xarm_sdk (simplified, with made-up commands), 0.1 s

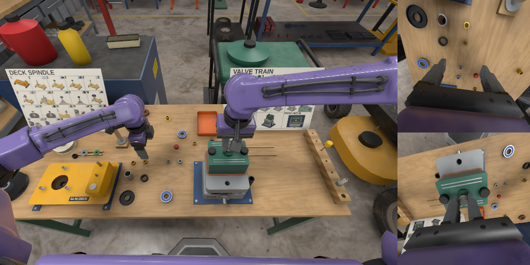R 413 -90 260, 0 0 -100, -3 100 0, 22. L 487 212 131, 0 0 -100, 100 2 0, 80. Base. Camera 124 1 715, 60 1 -80, 1 -100 0
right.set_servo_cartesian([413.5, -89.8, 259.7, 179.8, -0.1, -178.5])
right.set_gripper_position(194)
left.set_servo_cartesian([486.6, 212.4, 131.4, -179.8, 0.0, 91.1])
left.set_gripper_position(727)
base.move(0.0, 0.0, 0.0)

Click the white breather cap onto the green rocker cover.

right.set_servo_cartesian([413.6, -89.7, 252.6, 179.8, 0.0, -178.5])
right.set_gripper_position(0)
left.set_servo_cartesian([486.6, 212.3, 131.4, -179.8, 0.0, 91.1])
base.move(0.1, 0.1, 0.0)
